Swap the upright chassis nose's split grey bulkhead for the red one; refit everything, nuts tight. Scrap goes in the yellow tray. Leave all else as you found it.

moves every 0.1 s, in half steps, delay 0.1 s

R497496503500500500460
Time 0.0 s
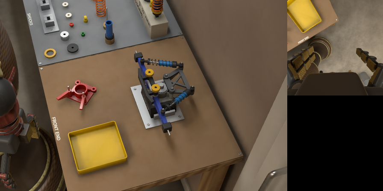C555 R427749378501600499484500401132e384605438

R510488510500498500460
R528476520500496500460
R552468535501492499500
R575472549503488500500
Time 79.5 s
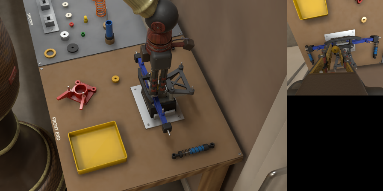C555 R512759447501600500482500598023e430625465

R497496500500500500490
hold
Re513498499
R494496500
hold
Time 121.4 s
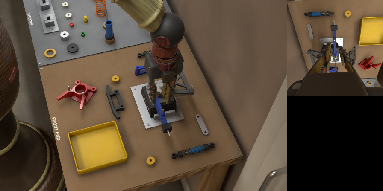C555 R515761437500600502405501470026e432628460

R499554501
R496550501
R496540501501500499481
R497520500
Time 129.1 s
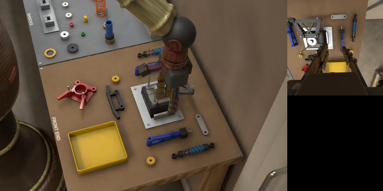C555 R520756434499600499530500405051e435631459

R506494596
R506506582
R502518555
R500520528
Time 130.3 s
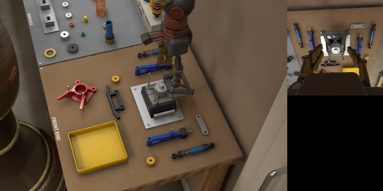C555 R523758459501600500530500405082e436629471

R496542499
R497534497500500497481
R496518499
R494506500
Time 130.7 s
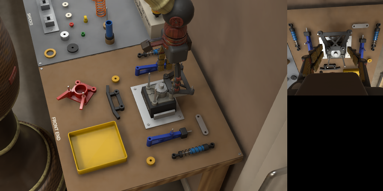C555 R523766459501600500529500404082e438633470

hold
hold
hold
hold
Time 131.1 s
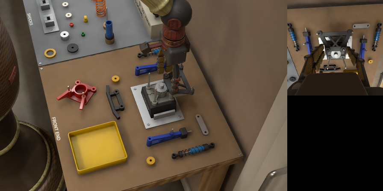C555 R523767459502600500529500404072e438634470

hold
hold
R496480499
R494460500501500501490
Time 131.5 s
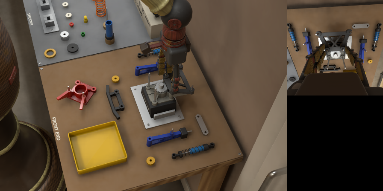C555 R523767459502600500529499404069e438634470

R490444504501498501500
R482442510500490500500
R456450524500476500500
R431464538500460500500
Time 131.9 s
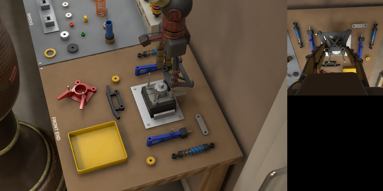C555 R521758460502600500532500405069e434628471

R415484548500446500500
R412496551500438500500
R414510550500432503500
R418520548500428503500
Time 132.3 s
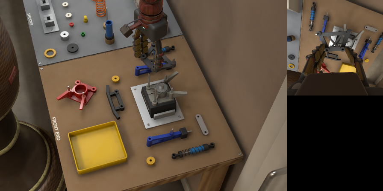C555 R504755469502600500565499424069e423617476

R422530544501426501500
R424538543500426500500
R427548540500428500500
R432560537500430500500
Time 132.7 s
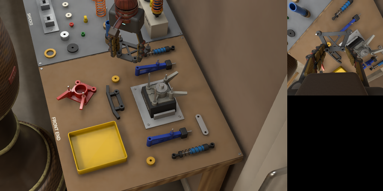C555 R488761480502600500595498468069e417614481

R445572530501436501500
R458578523501444501500
R473572513501460499500
R483558506501474499500
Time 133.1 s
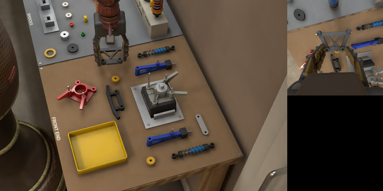C555 R476777487501600500599499516069e420619485

R490536501500484500500
R494520500500492500500
R499506499
hold
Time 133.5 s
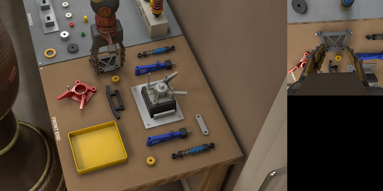C555 R475787488501600500596499529069e424625486

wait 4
R497496497
hold
hold
R497498497
hold
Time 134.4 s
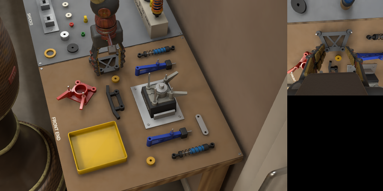C555 R474787487501600500596499529069e424625485

R499498499
R500500500503500500500
R500502500504500499500
R499504499
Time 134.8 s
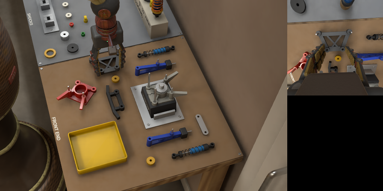C555 R475788487501600501596499529069e425626485

R497504497
R497504497
R497504497
hold
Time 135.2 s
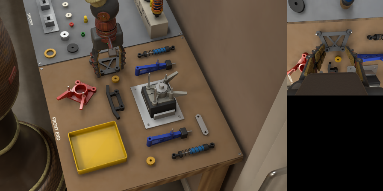C555 R475789487501600502596498529069e426627485

hold
R497500500500500500514
R497498500
R497496500501500499500
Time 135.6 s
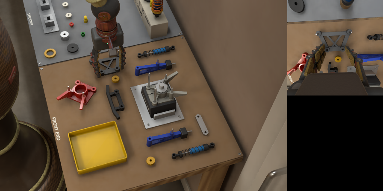C555 R475789487501600502596499529069e426627485

hold
hold
hold
R497498497
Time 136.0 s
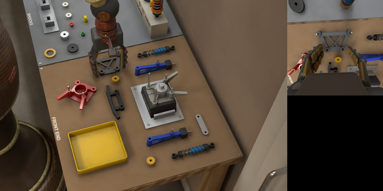C555 R475789487501600502596498529083e426627485

hold
hold
hold
R499474499500500500460
R501450496500500500460
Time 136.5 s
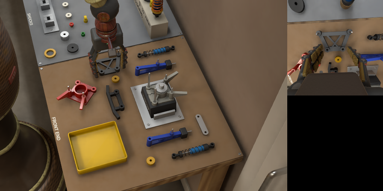C555 R475789487502600502596498529083e426627484

R513428487500500500460
R524418476
R542416466500500500460
R554426457499500501460
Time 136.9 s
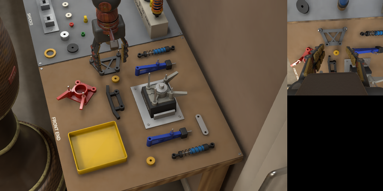C555 R477776485502600502596498529070e419619483

R565436452499500501466
R568444449
R571452446
R571458443499500499500
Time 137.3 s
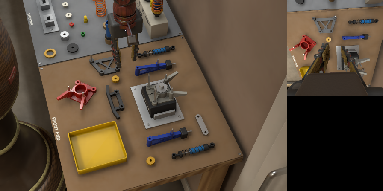C555 R491762475501600502596498529034e419616479

R572464442
R572470445
R568480449499498499500
R556490457
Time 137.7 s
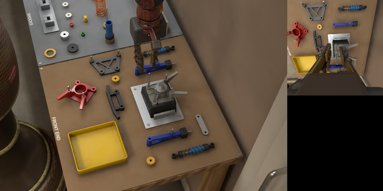C555 R507755463501600501596499529027e425619473

R538500467499500499500
R520508480
R507506493
hold
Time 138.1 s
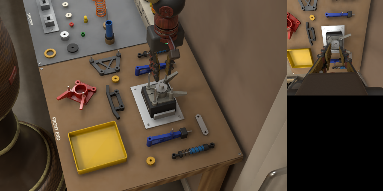C555 R516755456501600501595499530027e431624470

hold
hold
R499514499
R499534499
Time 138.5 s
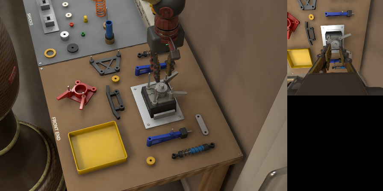C555 R516755457501600501595498530027e431625470

R497548497497500500500
R499546499
R497540500
R494532500500500500482
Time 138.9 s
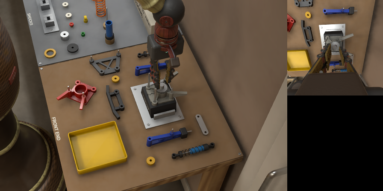C555 R517765456501600499596499530027e435630470

R496518499
hold
hold
hold
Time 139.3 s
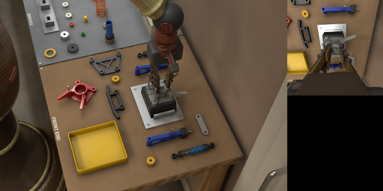C555 R517770456501600499596499530024e436632469

hold
hold
hold
R497498500500500500494
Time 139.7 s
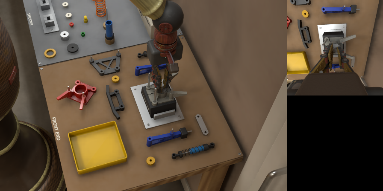C555 R517770456501600499596499530014e436632469

hold
hold
R497478497
R497454497
R499428499
